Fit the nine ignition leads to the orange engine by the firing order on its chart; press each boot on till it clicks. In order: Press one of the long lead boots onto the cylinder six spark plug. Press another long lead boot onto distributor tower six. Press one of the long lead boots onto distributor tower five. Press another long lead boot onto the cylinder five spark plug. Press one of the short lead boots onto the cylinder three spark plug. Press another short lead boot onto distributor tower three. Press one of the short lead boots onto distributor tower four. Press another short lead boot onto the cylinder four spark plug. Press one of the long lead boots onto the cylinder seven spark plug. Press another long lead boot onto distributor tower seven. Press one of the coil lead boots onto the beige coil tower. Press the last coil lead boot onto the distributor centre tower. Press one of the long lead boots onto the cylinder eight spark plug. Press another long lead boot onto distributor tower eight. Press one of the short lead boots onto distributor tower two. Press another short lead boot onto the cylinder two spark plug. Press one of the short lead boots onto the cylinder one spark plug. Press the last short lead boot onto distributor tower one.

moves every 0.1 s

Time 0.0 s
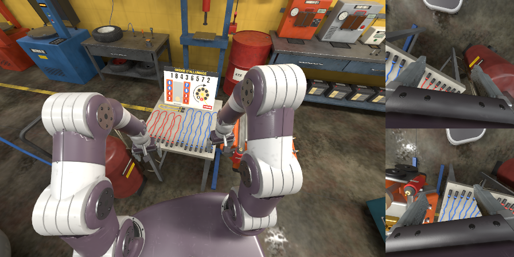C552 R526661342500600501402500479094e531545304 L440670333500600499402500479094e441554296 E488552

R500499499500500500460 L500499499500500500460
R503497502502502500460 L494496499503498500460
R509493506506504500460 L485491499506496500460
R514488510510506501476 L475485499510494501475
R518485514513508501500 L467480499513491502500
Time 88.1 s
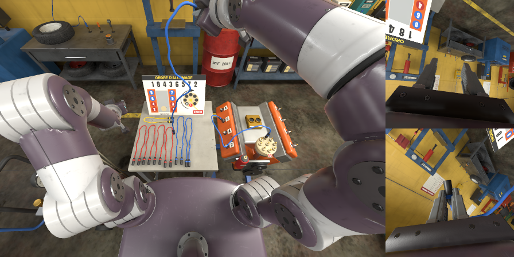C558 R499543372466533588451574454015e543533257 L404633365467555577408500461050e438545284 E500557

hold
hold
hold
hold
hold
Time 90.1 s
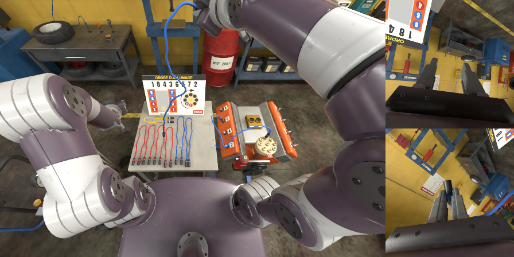C558 R499543371466533588451574454015e543533257 L404633365467555577408500461050e438545284 E500557

hold
hold
hold
hold
hold
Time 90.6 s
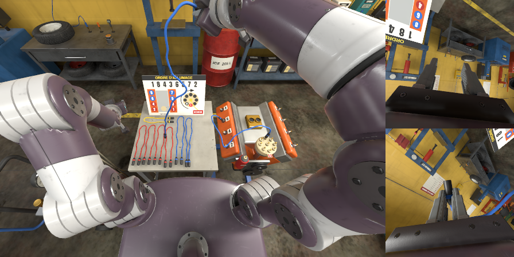C558 R499543371466533588451574454015e543533257 L404633365467555577408500461050e438545284 E500557

hold
hold
hold
hold
hold
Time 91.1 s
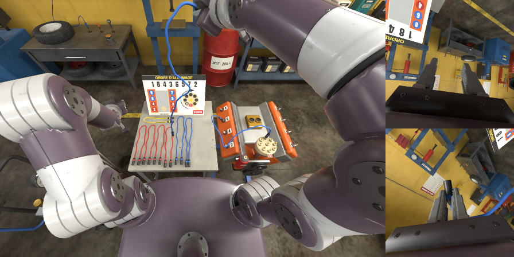C558 R499543371466533588451574454015e543533257 L404633365467555577408500461050e438545284 E500557

hold
hold
hold
hold
hold
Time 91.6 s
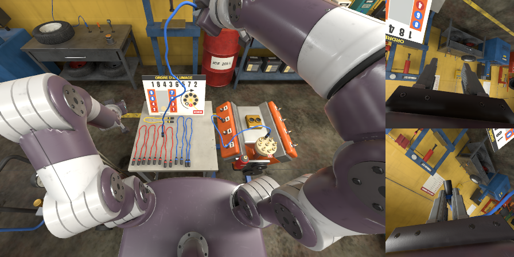C558 R499543371466533588451574454015e543533257 L404633365467555577408500461050e438545284 E500557

hold
hold
hold
hold
hold
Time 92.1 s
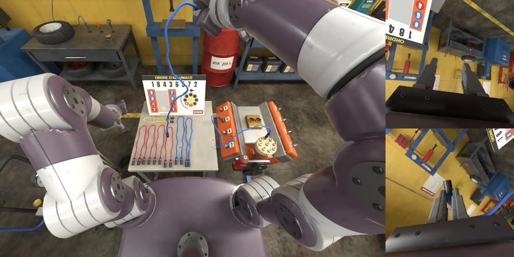C558 R499543371466533588451574454015e543533257 L404633365467555577408500461050e438545284 E500557

hold
hold
hold
hold
hold
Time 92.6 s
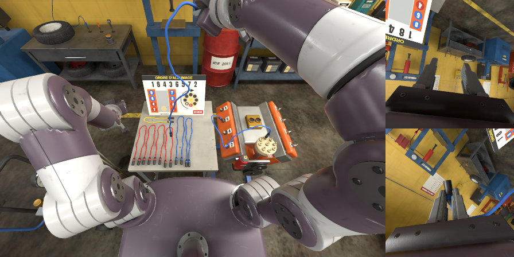C558 R499543371466533588451574454015e543533257 L404633365467555577408500461050e438545284 E500557

hold
hold
hold
hold
hold
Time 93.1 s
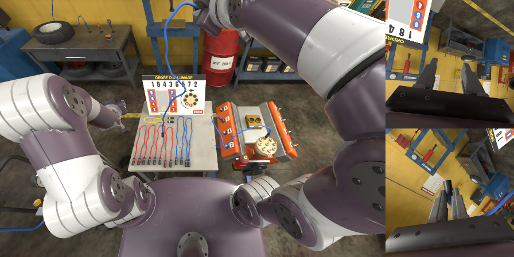C558 R499543371466533588451574454015e543533257 L404633365467555577408500461050e438545284 E500557

hold
hold
hold
hold
hold
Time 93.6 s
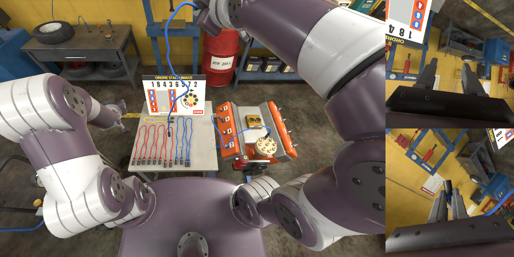C558 R499543371466533588451574454015e543533257 L404633365467555577408500461050e438545284 E500557

hold
hold
hold
hold
hold
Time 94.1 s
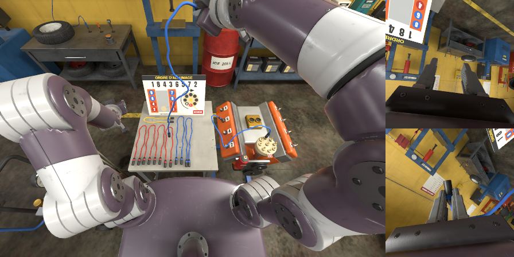C558 R499543371466533588451574454015e543533257 L404633365467555577408500461050e438545284 E500557

hold
hold
hold
hold
hold
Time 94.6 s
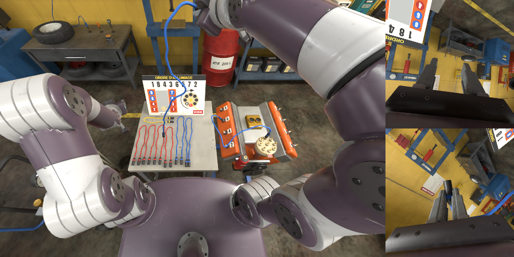C558 R499543371466533588451574454015e543533257 L404633365467555577408500461050e438545284 E500557

hold
hold
hold
hold
hold
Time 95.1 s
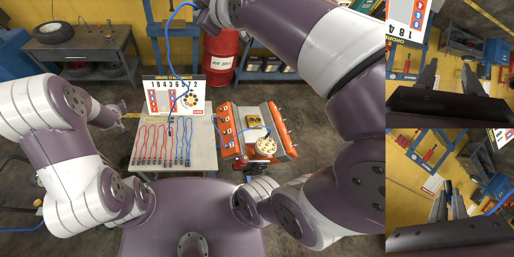C558 R499543371466533588451574454015e543533257 L404633365467555577408500461050e438545284 E500557

hold
hold
hold
hold
hold
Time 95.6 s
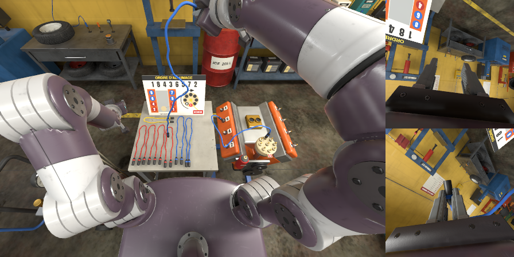C558 R499543371466533588451574454015e543533257 L404633365467555577408500461050e438545284 E500557

hold
hold
hold
hold
hold
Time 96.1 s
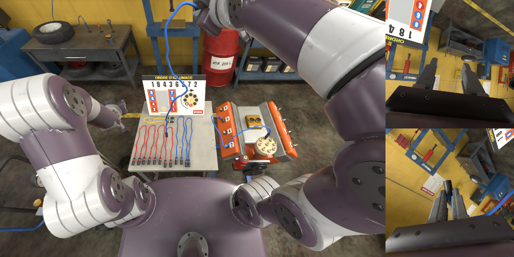C558 R499543371466533588451574454015e543533257 L404633365467555577408500461050e438545284 E500557

hold
hold
hold
hold
Re500506501 L511508496499502500500
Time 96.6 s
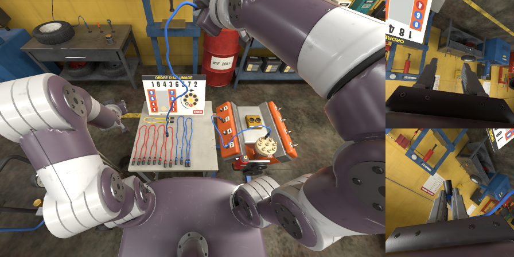C558 R499542371466533588451574454015e543533257 L404634365468555577408500461050e438545284 E500557

Re500507501 L522519493497504500500e503505506
L532528490496507500500e503506514
L537532490495508500500
L540536489494509500500
L541537488494510500500
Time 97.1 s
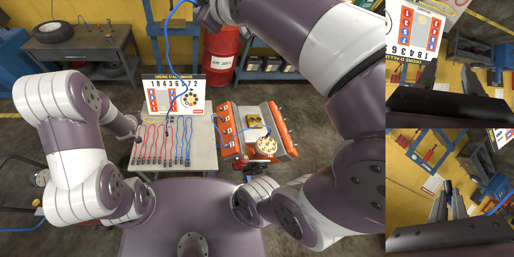C558 R499541371467533588451574454015e543533257 L422649360477562575403496474050e440548291 E500557

L541537487495510501500
L541537487495511501500
L540536487494512501500
L540536487494512501500
L540536487495512501500
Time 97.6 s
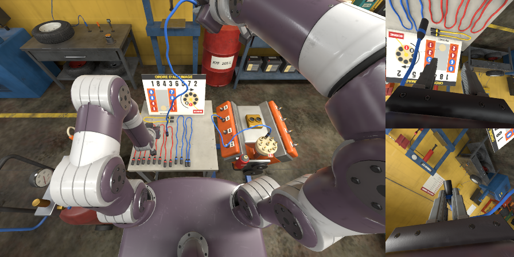C558 R499541371467533588451574454015e543533257 L443668354490569572400492494050e448558303 E500557

L539535488495512501500
L532528490496510501500
L524520492497508501500
L513511495
hold
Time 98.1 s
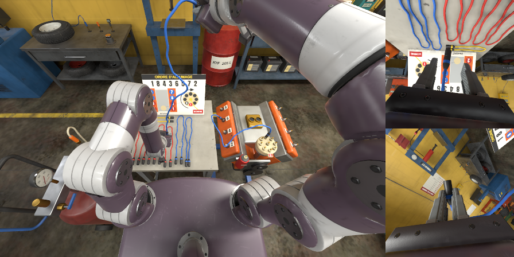C558 R499541371466533588451574454015e543533257 L455679350498572569401490507050e457569310 E500557

L501500498
hold
L500499499
hold
hold
hold
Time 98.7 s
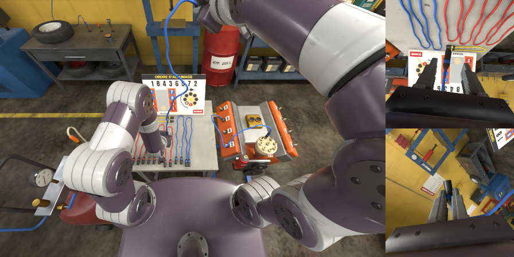C558 R499541371466533588451574454015e543533257 L455679350498572569401490508050e457569310 E500557

hold
L502504505501501501500
L504509511502501501500
R500499499 L503511512
L501510510501500501500
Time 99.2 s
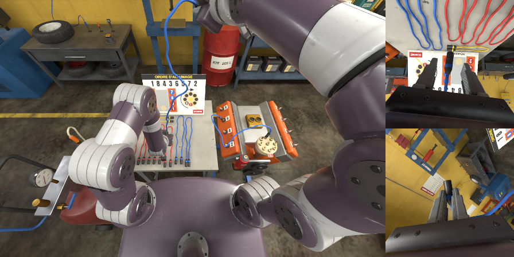C558 R499541371467533588451574454015e543533257 L456683354498571570401489508050e458573313 E500557

L500509508
L500507507
L500503504
hold
hold
L500500498500500500460
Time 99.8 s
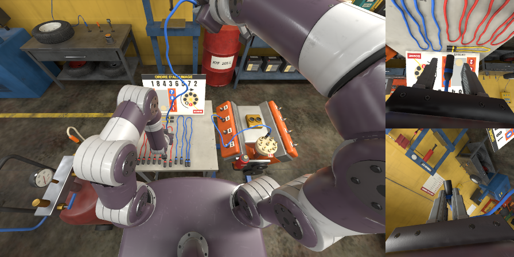C558 R499541371466533588451574454015e543533257 L456686357498571571401489508050e458576315 E500557

L500500499500500500460
L500499499500500500460
L500499499500500500484
hold
hold
R505511498496502502500 L500492500498500499500
